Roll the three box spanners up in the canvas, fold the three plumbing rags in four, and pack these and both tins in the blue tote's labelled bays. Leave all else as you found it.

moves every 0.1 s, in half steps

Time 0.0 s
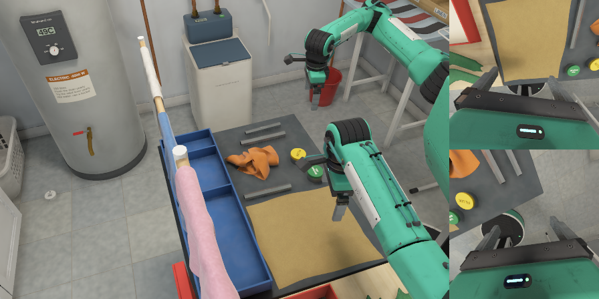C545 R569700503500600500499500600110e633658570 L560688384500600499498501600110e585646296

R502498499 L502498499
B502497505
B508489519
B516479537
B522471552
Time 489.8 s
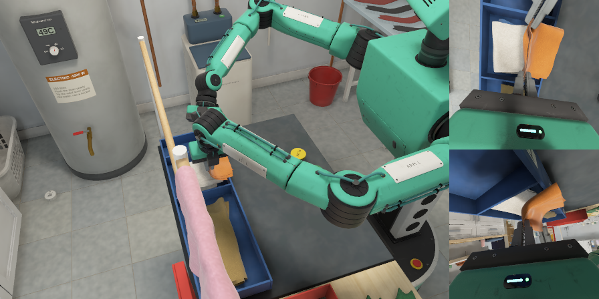C545 R473706454485559420598500481003e531650573 L480707430491597521596503529004e562659364

R493506498501504502500 L495504497498500501500
R493506498500504500500 L495506497
R497504497 L496504495500500503500
R500500497
hold
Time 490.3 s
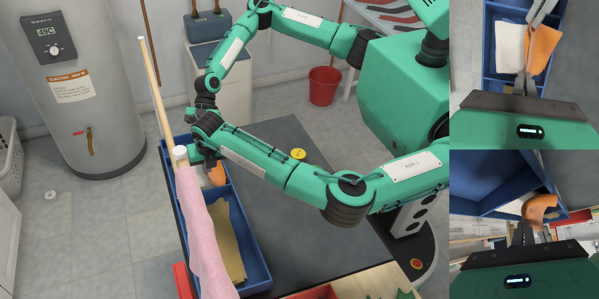C545 R471708453483559421598500479003e530650572 L478709429489597520596504529004e561660365

hold
hold
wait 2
R502498499 L502500499
R496502498500502500500 L497502497
R493504498500504500500 L495504497500500503500
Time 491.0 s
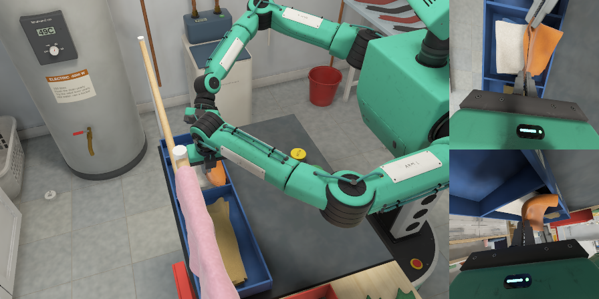C545 R470708453483559421598499478003e530650572 L478709429489597520596505529004e561660365

R493506495501504502500 L492506496498500504500
R493506495501504502500 L493506495
R495506497 L495506497500500503500
R493506498500504500500 L495506497500500503500
R493504498500504500500 L495506497498500504500
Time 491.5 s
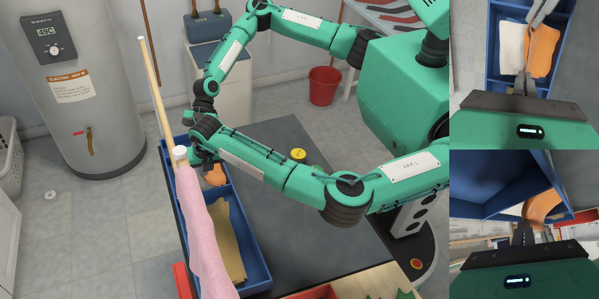C545 R468711453480559422597500475003e529651570 L475711428487597519595507529004e561661366

R493504498500504500500 L495504497
R495504497501504502500 L495504497500500503500
R493504495501504502500 L493506495500500503500
R493504495500504500500 L493506495498500504500
R492506496500504500500 L493506495498500504500
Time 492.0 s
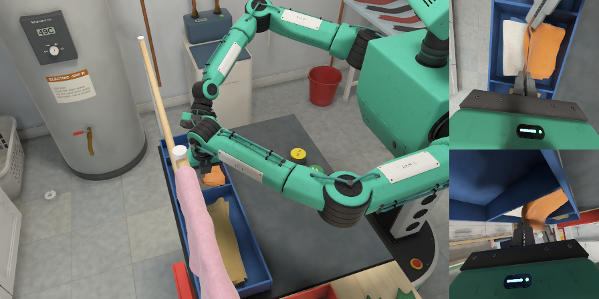C545 R465712452478559422596500472003e528651568 L473713427484597518595511529004e560662367

R493506498500504500500 L492504496499500506500
R493504498500504500500 L492504496
R495504497501504502500 L493504495500500503500
R493504495 L495504497498500504500
R492504496500504500500 L493504495498500504500
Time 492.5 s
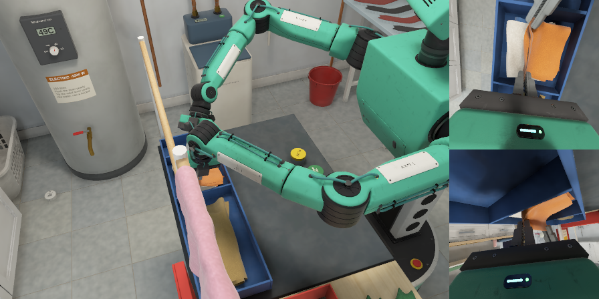C545 R463714451475559423595500469003e527651566 L470715427481597517595514529004e560663367

R492504496 L493504495498500504500
R492504496500504500500 L492504496499500506500
R492504496 L492502496
R493502495501504502500 L493502495498500504500
R493502495 L493504495498500504500
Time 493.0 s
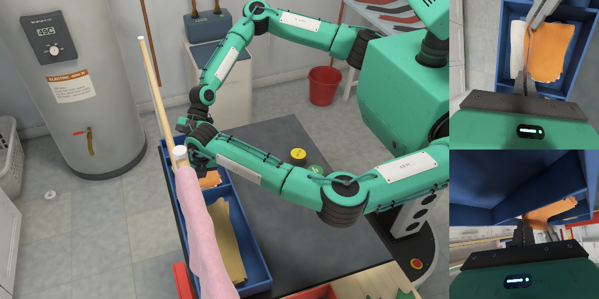C545 R460716450473559424594500466003e526651564 L468717426477596516594517529004e560664368

R492502496500504500500 L493504495499500506500
R492504496 L492502496
R492502496501504502500 L492502496500500503500
R492502496 L492502496498500504500
R492502496500504500500 L493502495e496500508
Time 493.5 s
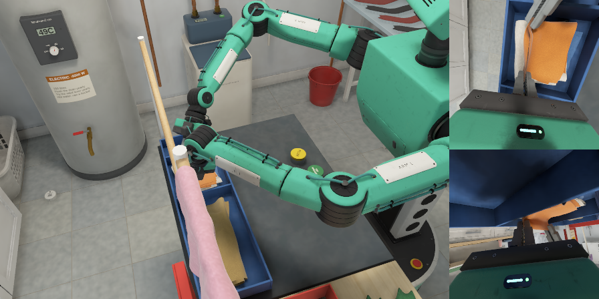C545 R457717449471559425593500464003e525651562 L465718425474595516594520528004e559665369

R492504496 L492502496498500504500e498500510
R492502496500504500500 L491502495499500506500e496502508
R492502496 L491502495
R492498496501504502500 L492500493500500503500
R495500497 L496500498500500503500
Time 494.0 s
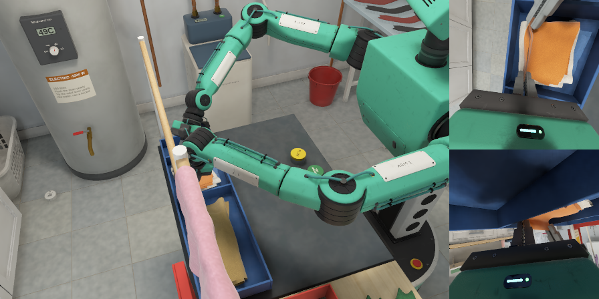C545 R455718449469559426592500461003e524652559 L462719424472595515593523528004e559665370

hold
hold
R503496500
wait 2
R502498499500500500517 L503498497500500500516
hold
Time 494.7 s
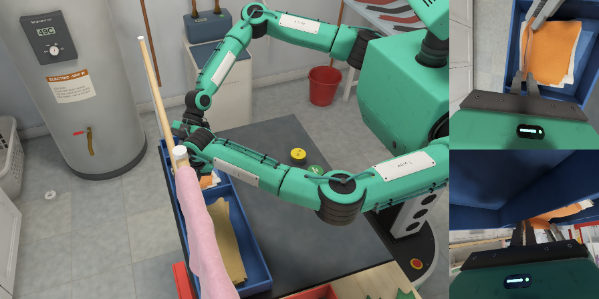C545 R454718448468559426592500461017e524651559 L462719424471595515593524528020e559665370

hold
hold
R504494499 L502494499
R503488500 L500488497
R501482504e501496502 L497482497
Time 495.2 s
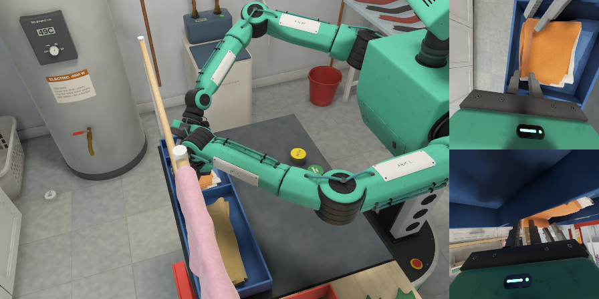C545 R454717449468559426592500460020e524651559 L461718424471595515593524528020e559665370

R499474508e503492503 L498476494
R500470510e504490505 L499468493
R507462512e506482508 L504460489
R514454514 L508454488
R521450516 L518452488
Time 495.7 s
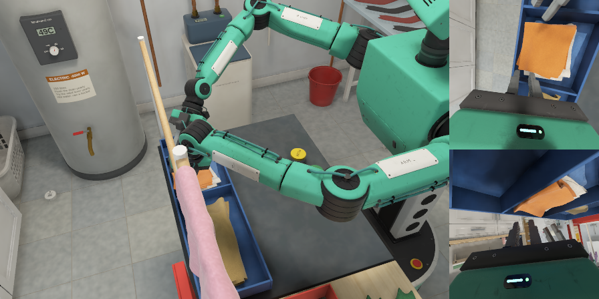C545 R455708452468559426592500460020e526645562 L461709421471595515593524528020e559660369

R523454515 L522456490
R518472509 L515472493
L506490498
hold
hold
